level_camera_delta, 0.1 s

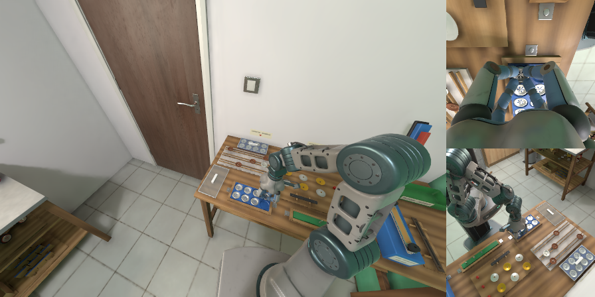R 218 680 370, 0 100 0, -92 0 -40, 19, tips 0 -19 157, 19 0 157, 0 19 157, -19 0 157. Base. Camera 717, 0 70 72, 100 0 0

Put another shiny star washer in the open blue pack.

R500500501500500500485t500509496i487500493m500486493r513500493 B500500500
